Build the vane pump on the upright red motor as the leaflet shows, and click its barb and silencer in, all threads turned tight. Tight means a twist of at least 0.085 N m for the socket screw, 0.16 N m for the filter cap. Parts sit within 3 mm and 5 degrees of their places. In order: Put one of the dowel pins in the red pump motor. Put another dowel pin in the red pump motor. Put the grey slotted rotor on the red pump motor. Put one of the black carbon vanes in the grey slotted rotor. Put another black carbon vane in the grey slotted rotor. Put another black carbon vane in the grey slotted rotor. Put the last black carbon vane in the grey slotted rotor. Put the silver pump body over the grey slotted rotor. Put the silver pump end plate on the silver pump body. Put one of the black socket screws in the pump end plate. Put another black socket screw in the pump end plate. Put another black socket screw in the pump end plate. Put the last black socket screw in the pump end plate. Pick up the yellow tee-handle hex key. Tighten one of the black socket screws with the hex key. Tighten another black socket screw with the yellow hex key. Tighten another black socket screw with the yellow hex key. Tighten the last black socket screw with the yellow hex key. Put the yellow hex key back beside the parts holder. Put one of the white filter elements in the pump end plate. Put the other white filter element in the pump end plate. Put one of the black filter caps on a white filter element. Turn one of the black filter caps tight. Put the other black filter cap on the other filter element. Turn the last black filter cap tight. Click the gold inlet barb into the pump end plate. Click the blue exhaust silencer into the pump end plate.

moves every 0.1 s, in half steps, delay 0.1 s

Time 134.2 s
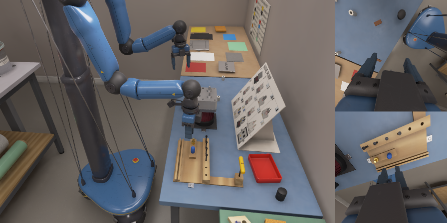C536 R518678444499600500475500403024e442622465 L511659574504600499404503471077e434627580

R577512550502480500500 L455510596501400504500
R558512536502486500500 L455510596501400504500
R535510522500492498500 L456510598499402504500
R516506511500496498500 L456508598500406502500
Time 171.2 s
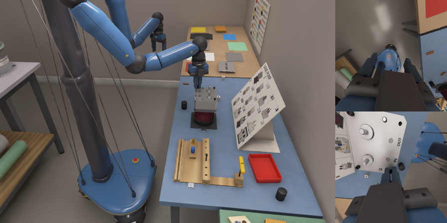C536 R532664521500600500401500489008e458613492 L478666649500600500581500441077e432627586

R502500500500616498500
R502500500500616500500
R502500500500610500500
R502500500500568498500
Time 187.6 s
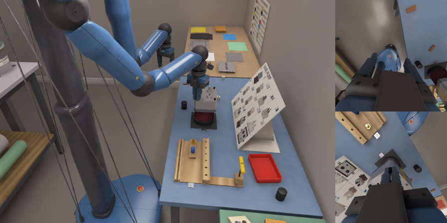C536 R529664494499600500419499559008e469612442 L490666586500600500583500444077e447627522

hold
R500500500500500500510
R500500500500500500508
hold
hold
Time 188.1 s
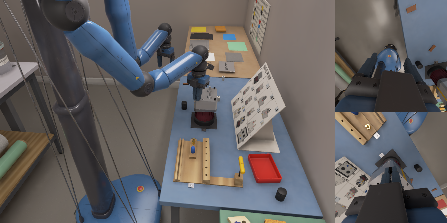C536 R529664494499600500420499559008e469612442 L490666586500600500583500444077e447627522

hold
hold
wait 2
R500484498
R501470496500500500522
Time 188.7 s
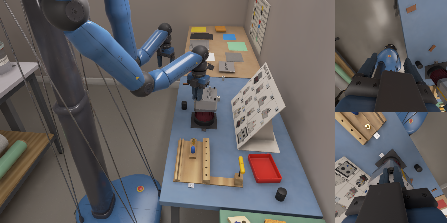C536 R529664494499600500420499559016e469612442 L490666586500600500583500444077e447627522

R511472484500498500500
R520480466500496500500
R531488439500492500500
R541496419500490500500
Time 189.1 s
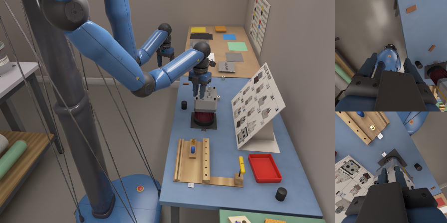C536 R531659491500600500419499558032e470612440 L490666586500600500583500444077e447627522

R545502408500488500500
R545506404500486500500
R543508404498484500500
R541510405498482498500
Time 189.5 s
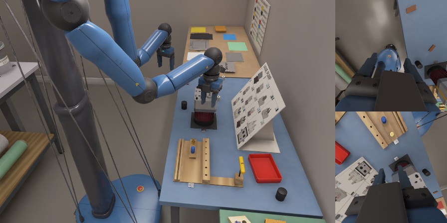C536 R541659471499600501414499550038e472614432 L490666586500600500583500444077e447627522

R539514405500482498500
R537516405500482500500
R534516404500482500500
R534518402500482498500
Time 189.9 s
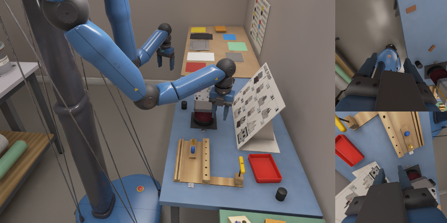C536 R550662449499600500407499538038e475614423 L490666586500600500583500444077e447627522

R532520402498482498500
R530522403498482500500
R530524403500484500500
R528526403500484500500
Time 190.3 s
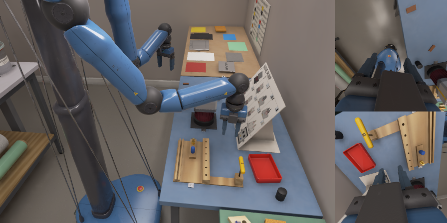C536 R557666427500600500403500524038e478614415 L490666586500600500583500444077e447627522

R525528408500486498500
R519528417500490498500
R513522439498494500500
R507518464498496500500
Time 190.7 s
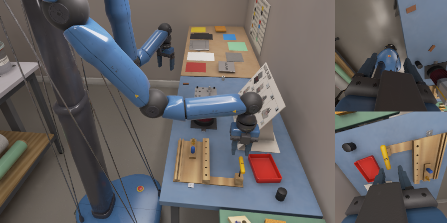C536 R563673407500600501401500514038e482611408 L490666586500600500583500444077e447627522

R503510483
R501502496
hold
hold
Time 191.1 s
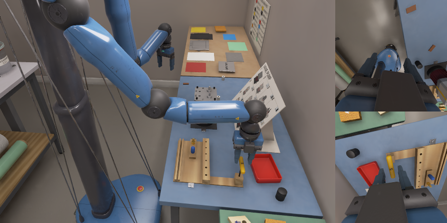C536 R564676401500600500401500512038e484610406 L490666586500600500583500444077e447627522

hold
hold
R500512498
R498526498
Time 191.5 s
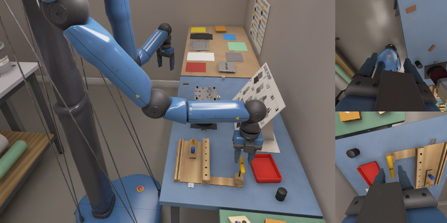C536 R564676402500600500401500512038e484610406 L490666586500600500583500444077e447627522

R498538500
R500546500
R500550500
R500548500
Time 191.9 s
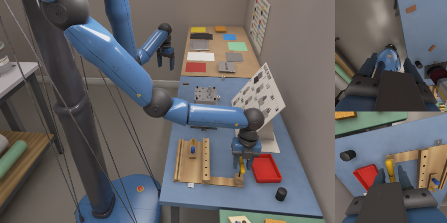C536 R563685401500600500401500512038e485609406 L490666586500600500583500444077e447627522

R500540500
R500530500
R500516500
hold
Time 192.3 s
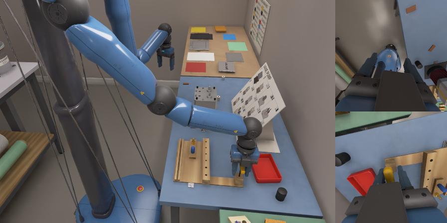C536 R564693401500600500401500512038e489607405 L490666586500600500583500444077e447627522

hold
R498498500500500500462
hold
hold
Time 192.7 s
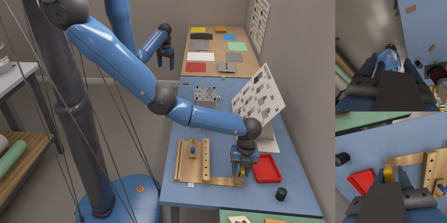C536 R563693401500600500401500512038e489606405 L490666586500600500583500444077e447627522

R500500500
hold
hold
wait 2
R500480500
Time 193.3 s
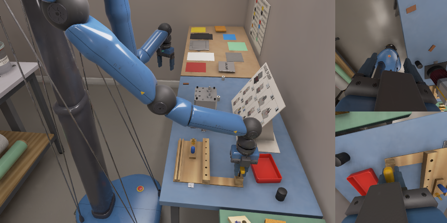C536 R563693402500600500401500512019e489606405 L490666586500600500583500444077e447627522

R500456500
R500440500500498500500
R498434502500490500500
R499432516500454500500
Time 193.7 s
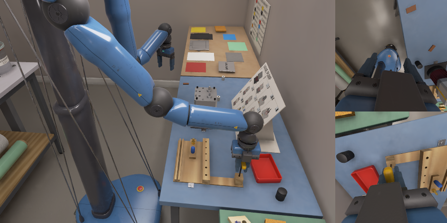C536 R564685401500600500401500512019e486609406 L490666586500600500583500444077e447627522

R500436533500416500500
R502442551500396500500
R498452564500392502500
R495460570500390502500
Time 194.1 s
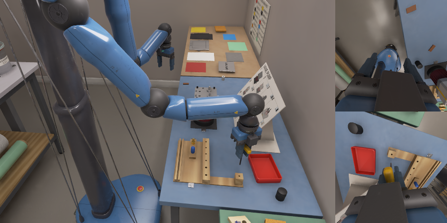C536 R564671408501600500409501458019e483611408 L490666586500600500583500444077e447627522

R494464574500388500500
R492468577500388500500
R490470577500390502500
R490472575500390502500
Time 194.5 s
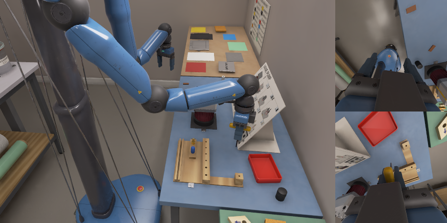C536 R562663425500600500473500404019e483611415 L490666586500600500583500444077e447627522

R486474576502388500500
R485476578502388500500
R482478577500390500500
R480478577500390500500
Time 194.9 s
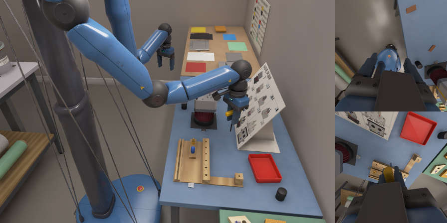C536 R559657442500600500555500417019e483610422 L490666586500600500583500444077e447627522

R476480576500390500500
R474480576500388500500
R472482575500388500500
R469482573500390502500
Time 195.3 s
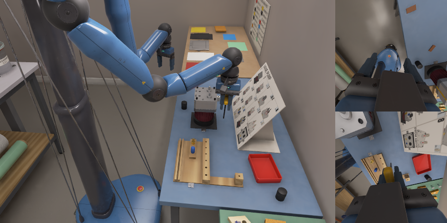C536 R554653460500600500599500487019e482609429 L490666586500600500583500444077e447627522

R467482572500390502500
R463484570500390500500
R456486570502390500500
R452486566502388500500
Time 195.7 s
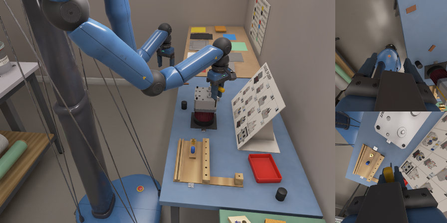C536 R547649476500600499575500566019e479608437 L490666586500600500583500444077e447627522

R449488563500388500500
R444492556500392502500
R444494547500400502500
R459500530500428500500
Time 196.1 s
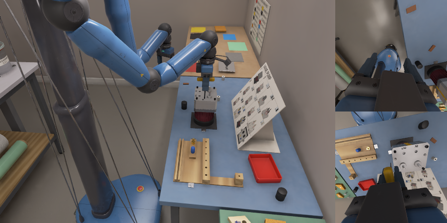C536 R535646490500600500499500600019e475609442 L490666586500600500583500444077e447627522

R478506512500456500500
R491506504500480500500
R496504501
R498502500
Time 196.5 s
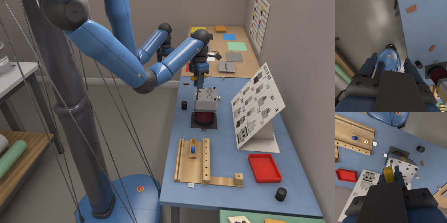C536 R529647494500600499461501592019e471610444 L490666586500600500583500444077e447627522

hold
hold
R498502500502500502500
R498504500503500504500
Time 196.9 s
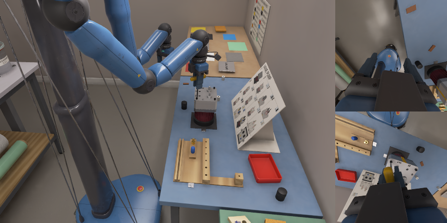C536 R529647495500600500461500592019e471610444 L490666586500600500583500444077e447627522

R500508498
R502510498
R500506500
hold
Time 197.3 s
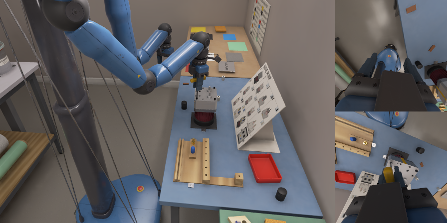C536 R529650494499600501461499592019e471610443 L490666586500600500583500444077e447627522

hold
R500500500500544500500
R500500500500588500500
R500500500500606500500
R500500500500612500500
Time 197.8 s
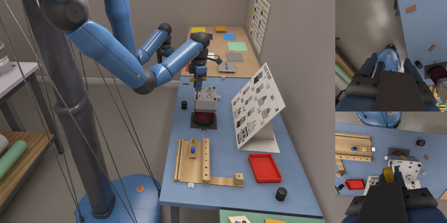C536 R529650494499600501494499600019e471610443 L490666586500600500583500444077e447627522

R500500500500614500500
R498500500500616500500
R498500500500616500500
R500500500500614500500
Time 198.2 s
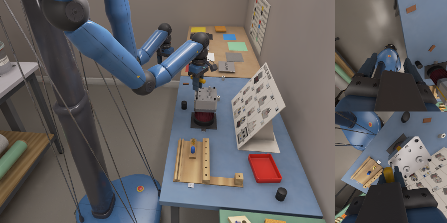C536 R529650494500600502573499568019e470611443 L490666586500600500583500444077e447627522

R500500500500614502500
R500500500500616502500
R500500500500616500500
R498500500500616500500
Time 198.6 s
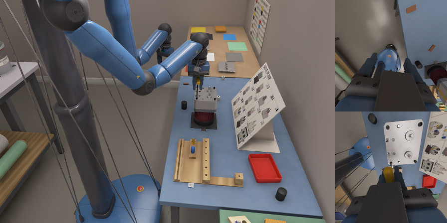C536 R529650494501600501599500487019e470611443 L490666586500600500583500444077e447627522

R498500500500616502500
R500500500500616502500
R500500500500614502500
R498500500500616500500
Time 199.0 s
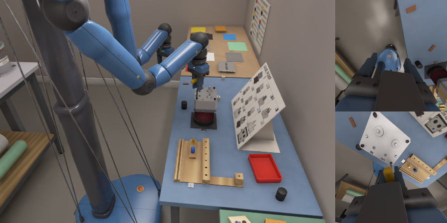C536 R529650494501600500552500415019e470611443 L490666586500600500583500444077e447627522

R498500500500616500500
R498500500500616500500
R500500500500616502500
R500500500500614502500
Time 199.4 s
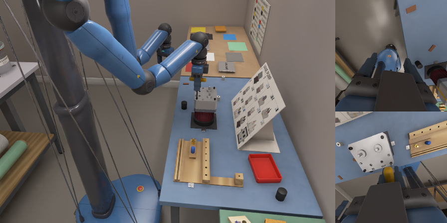C536 R529650494501600499466500406019e470611443 L490666586500600500583500444077e447627522

R498500500500616500500
R498500500500616500500
R498500500500616500500
R498500500500616502500
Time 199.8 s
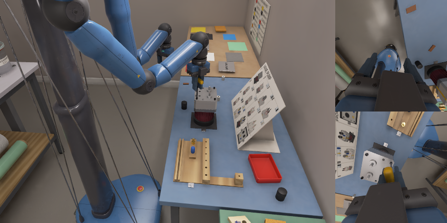C536 R529650494500600499406500467019e470610443 L490666586500600500583500444077e447627522

R500500500500616502500
R498500500500606502500
R498494500500562500500
R498490500500508500500
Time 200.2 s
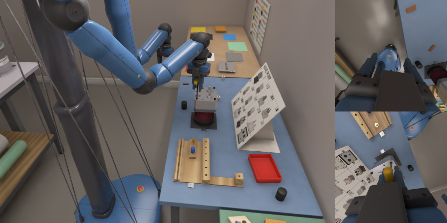C536 R529650494499600500414499551019e471610443 L490666586500600500583500444077e447627522

R498490500500450500500
R500494500500406500500
R500498500500390500500
R500500500500388500500
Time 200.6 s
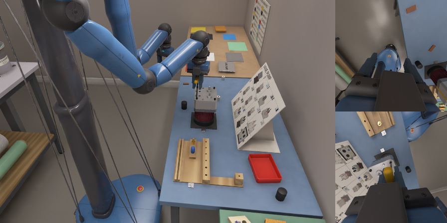C536 R528648494499600500403499522019e471610444 L490666586500600500583500444077e447627522

R500500500500386500500
R500500500500386500500
R500498500502388500500
R500498500502388500500
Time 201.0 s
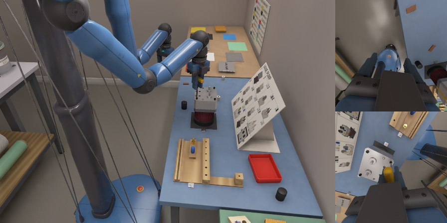C536 R528648494500600499420499440019e471610444 L490666586500600500583500444077e447627522

R500500500500386500500
R500500500500386500500
R500498500500386500500
R500498498500386500500
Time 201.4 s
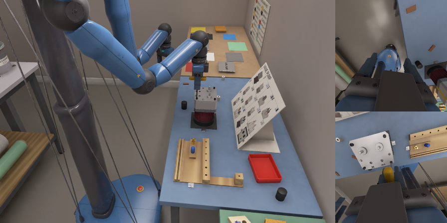C536 R528648495500600500495500400019e470610443 L490666586500600500583500444077e447627522

R500500498500388500500
R500500500500388500500
R500500500500386500500
R500498500500386500500
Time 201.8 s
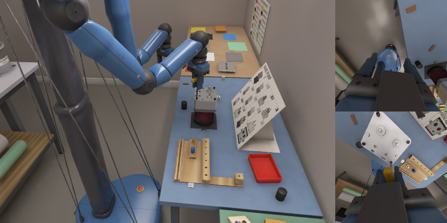C536 R529648494501600500573500432019e470611443 L490666586500600500583500444077e447627522

R500498500502386500500
R500500500502386500500
R500500500500388498500
R500498500500388498500
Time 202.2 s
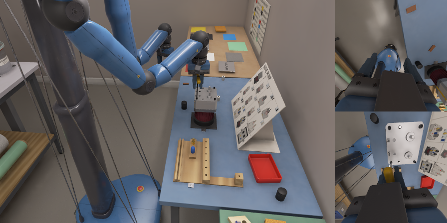C536 R529648494500600501599500513019e470611443 L490666586500600500583500444077e447627522

R498498500500386500500
R498500498500386500500
R500500500500386500500
R500502500500394500500
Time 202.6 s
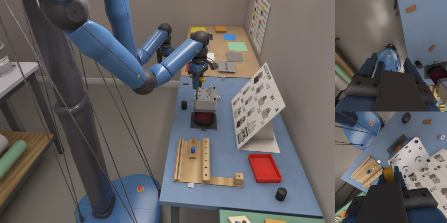C536 R528648494500600501554499584019e471611443 L490666586500600500583500444077e447627522

R500506500500436500500
R500508500500478500500
hold
R500502500
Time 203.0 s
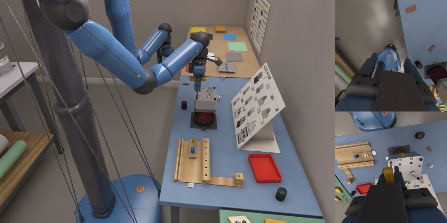C536 R529650494499600500506500600019e471610443 L490666586500600500583500444077e447627522

hold
hold
R500500500502550500500
R498500500500598500500
R498500500500612500500
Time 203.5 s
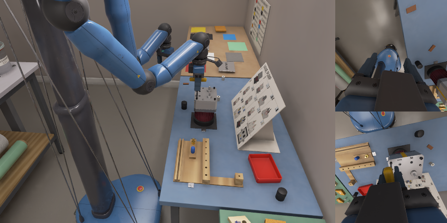C536 R529650494499600501521499598019e471611443 L490666586500600500583500444077e447627522

R498500500500614500500
R500500500500614502500
R500500500500614502500
R498500500500614500500
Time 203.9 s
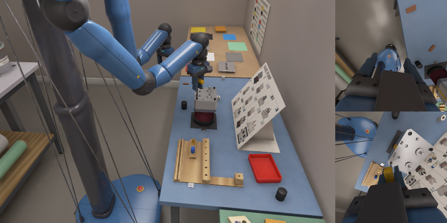C536 R529650494500600501588499547019e470611443 L490666586500600500583500444077e447627522

R498500500500614500500
R500500500500614500500
R500500500500614502500
R498500500500614502500
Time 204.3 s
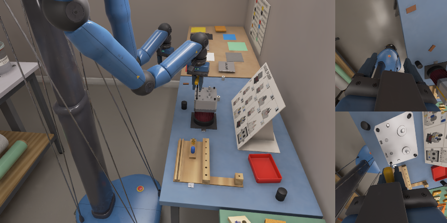C536 R529650494501600501592499462019e470611443 L490666586500600500583500444077e447627522

R498500500500614500500
R498500500500614500500
R498500500500616500500
R498500500500614502500
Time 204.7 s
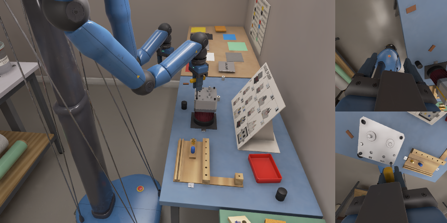C536 R529650494501600500529499404019e470611443 L490666586500600500583500444077e447627522

R498500500500614502500
R498500500500614500500
R498500500500614500500
R498500500500614502500
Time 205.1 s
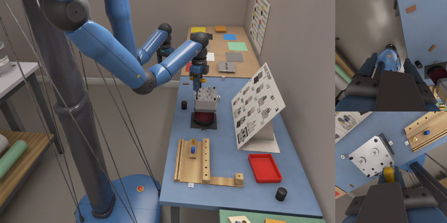C536 R529650494501600499445499417019e470611443 L490666586500600500583500444077e447627522

R498500500500614502500
R498500500500614500500
R498500500500614500500
R498500500500614500500
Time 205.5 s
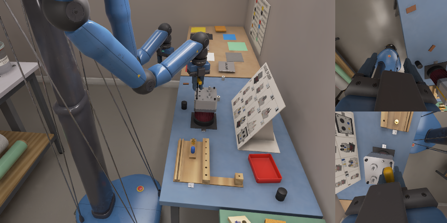C536 R529650494500600499401500490019e471610443 L490666586500600500583500444077e447627522

R498500500500606502500
R498494500502562502500
R498490500500508500500
R498490500500450500500
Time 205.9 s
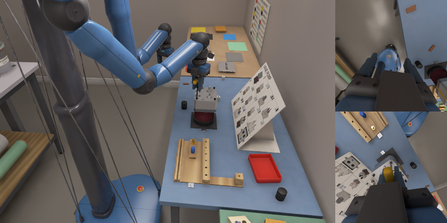C536 R529650494499600500418499557019e471610443 L490666586500600500583500444077e447627522

R500494500500408500500
R500498500500390500500
R500500500500386500500
R502500500500388500500
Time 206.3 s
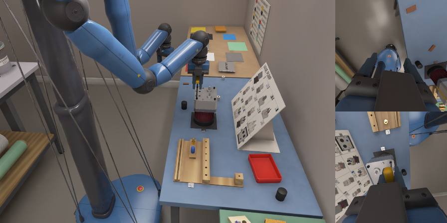C536 R528649494499600499400499501019e471610444 L490666586500600500583500444077e447627522

R500498500500388500500
R500498500500386500500
R500500500500386500500
R500500500500386500500
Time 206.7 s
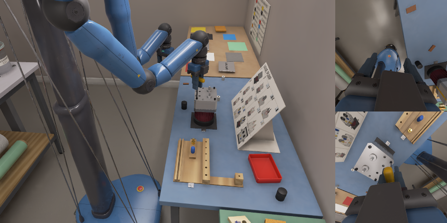C536 R529649494500600499435499424019e471610444 L490666586500600500583500444077e447627522

R500498500500386500500
R500498498500386500500
R500500498500388500500
R500500500500388500500
